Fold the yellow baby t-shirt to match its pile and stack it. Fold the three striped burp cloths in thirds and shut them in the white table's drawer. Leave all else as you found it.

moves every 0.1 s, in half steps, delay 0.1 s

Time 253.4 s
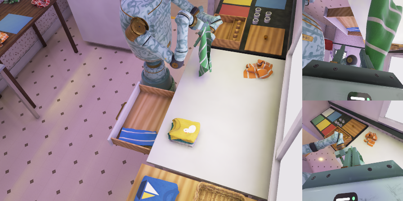C551 R558751589567559546557500418002e510789553 L546811602437547439570500428046e549805698

L513498475
L522496475
L524496480
L520498487
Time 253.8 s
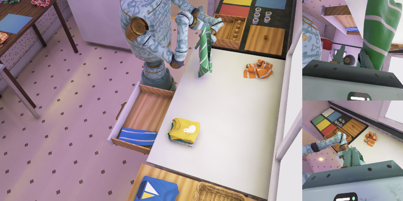C551 R558751589567559546557500418002e510789553 L549811596437547439570500428046e551804691

L512498493
hold
hold
hold
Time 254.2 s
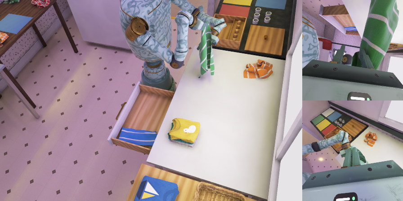C551 R558751589567559546557500418002e510789553 L552811594437548439570500428046e552803690

hold
hold
hold
hold
